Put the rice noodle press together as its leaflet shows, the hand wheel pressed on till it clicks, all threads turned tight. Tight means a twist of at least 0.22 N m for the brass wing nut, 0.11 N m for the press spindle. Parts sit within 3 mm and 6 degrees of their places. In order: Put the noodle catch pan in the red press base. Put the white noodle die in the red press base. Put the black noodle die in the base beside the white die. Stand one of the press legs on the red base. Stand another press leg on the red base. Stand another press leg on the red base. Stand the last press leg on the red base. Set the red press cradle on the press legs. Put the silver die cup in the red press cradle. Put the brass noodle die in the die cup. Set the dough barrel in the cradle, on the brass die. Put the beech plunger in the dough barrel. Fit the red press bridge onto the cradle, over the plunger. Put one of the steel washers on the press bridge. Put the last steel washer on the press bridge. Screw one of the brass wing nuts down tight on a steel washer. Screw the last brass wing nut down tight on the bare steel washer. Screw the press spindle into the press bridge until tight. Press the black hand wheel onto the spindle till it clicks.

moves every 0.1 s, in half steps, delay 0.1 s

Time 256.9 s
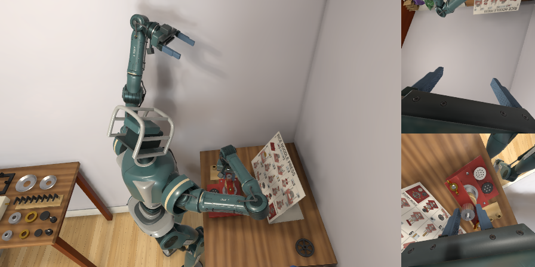C547 R506797443499600500402499518036e529737372 L472632486581539457543511590110e405677484

hold
hold
R500500500500500500464
hold
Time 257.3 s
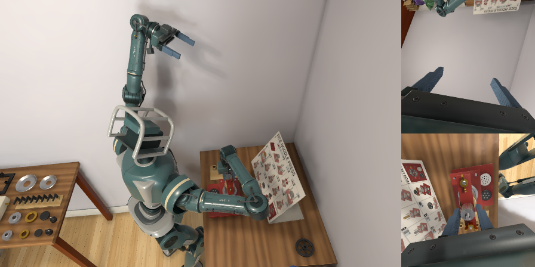C547 R506797443499600500401499488036e529738372 L472632486581539457542511590110e405677484

hold
hold
R500500500500508500500
R500500500500546500500e498492501
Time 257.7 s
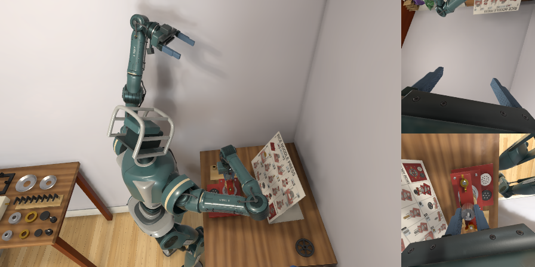C547 R506797443499600500401499488027e529738372 L472632485581539457542511590110e405677484

R500500500500588500500
R499500498500610500500
R499500498500614500500e497492499
R500502500498614501500
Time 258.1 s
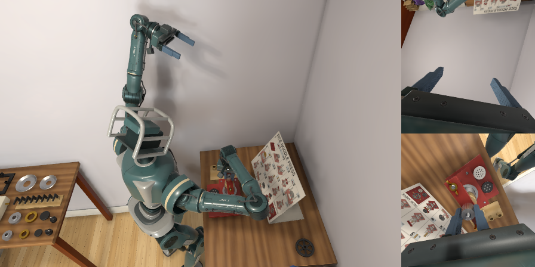C547 R506797443499600500408499540027e529737372 L472632485581539457543511590110e405678485

R500502500498614501500
R499500498498614501500
R499500498498614501500e498492505
R498500501498614501500
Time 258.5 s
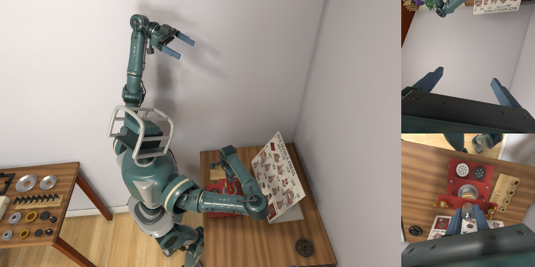C547 R506797443499600500468500595027e529736372 L472632485581539457543511590110e405678485

R498500501498612501500
R500500500498612501500e499492503
R500500500498614501500
R497500499498614501500
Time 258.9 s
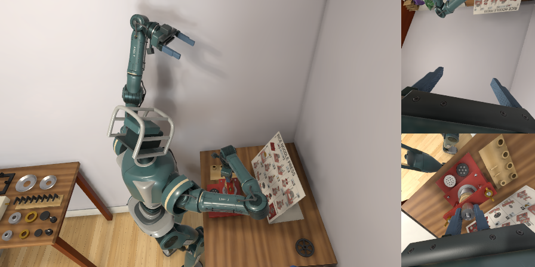C547 R506797443499600500547500588027e529735372 L473632485581539457543511590110e405677484

R498500501498614501500e500492504
R500500500498614501500
R500500500498614501500e499490503
R500500500498614501500
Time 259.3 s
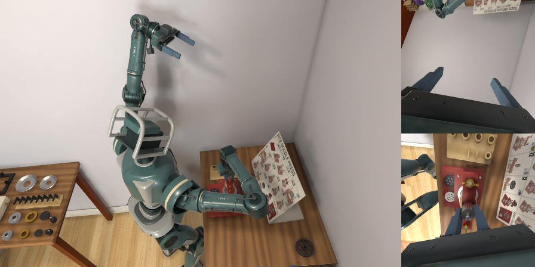C547 R506797443500600500597500524027e528733372 L472632485581539457543511590110e405677485

R498500501498614501500
R500500500498614501500e498488501
R500500500499614503500
R500500500498614501500
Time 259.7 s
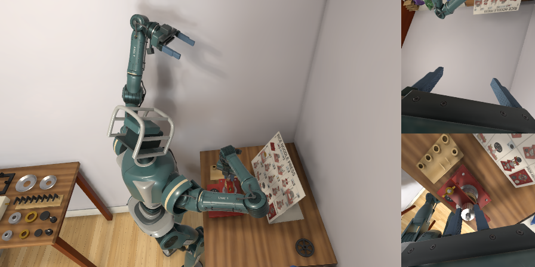C547 R506797443500600500583500444027e528732372 L473632485581539457542511590110e405677485

R500500500500614500500
R500500500500614500500e498490501
R500500500498614501500
R500500500500614500500
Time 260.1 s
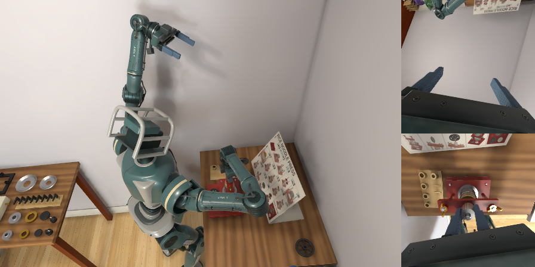C547 R506797443499600500525500403027e528730372 L472632485581539457543511590110e405677485

R500500500500614500500e496490501
R500500500498614501500
R500500500498606501500
R499500498500568500500
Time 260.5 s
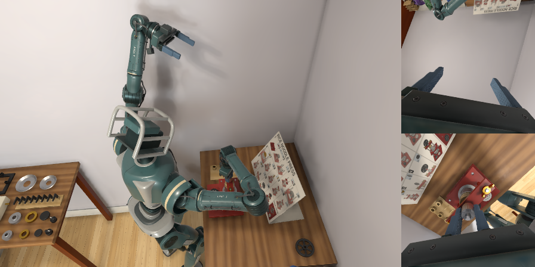C547 R506798443499600500437499422027e527729373 L472632485581539457543511590110e405678485

hold
hold
hold
R500500500498500501510
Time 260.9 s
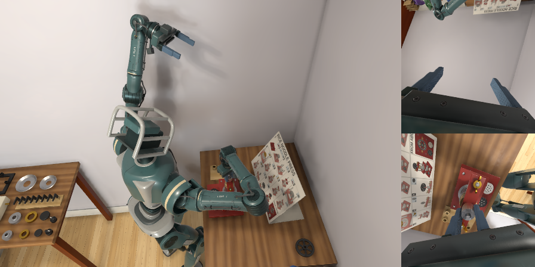C547 R506798443499600500417499445027e527728372 L472632486581539457543511590110e405678485

R500500500498500501509
R500500500500500500500
hold
R500500500500492500500
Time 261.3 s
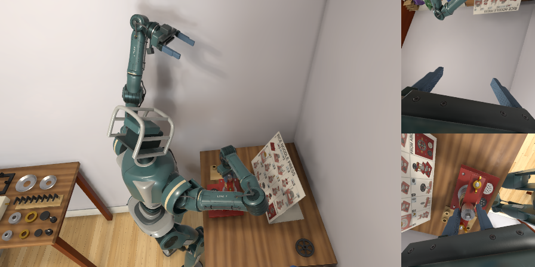C547 R506798443499600499417499445036e527728373 L472632485581539457543511590110e405678485

R500500500500454500500e500498500
R500500500501412502500
R500500500501390502500
R500500500500388500500e502506499
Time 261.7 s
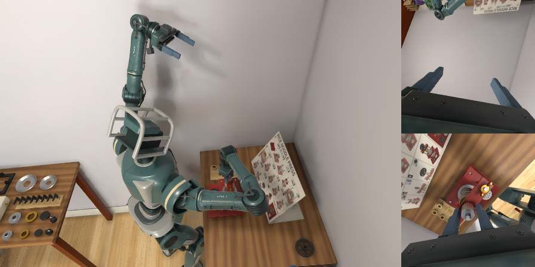C547 R506798443498600499447499415036e527729373 L472632486581539457542511590110e405677485

R500500500502386499500
R498500501502386499500
R500500500500386500500e503506501
R502500499500386500500
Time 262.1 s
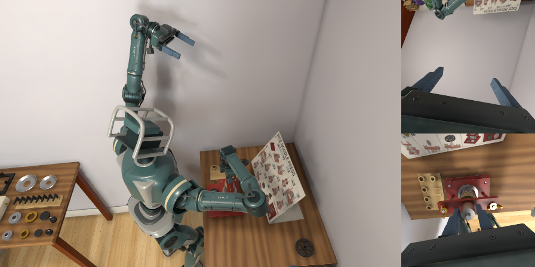C547 R505798443499600500527500404036e528731372 L472632485581539457543511590110e405678485

R500500500501386502500
R500500500501386502500e501504497
R500500500500386500500
R500500500502388499500
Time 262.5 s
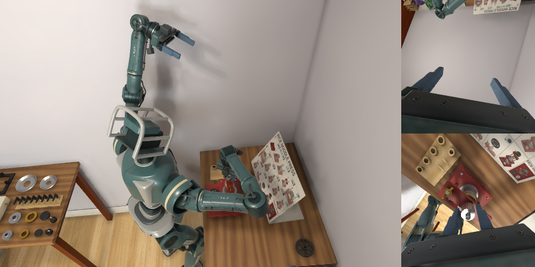C547 R506798443499600499590501455036e528732372 L472632486581539457542511590110e405677485

R500500500503388501500
R500500500500386500500e501504502
R500500500500386500500
R500500500500386500500
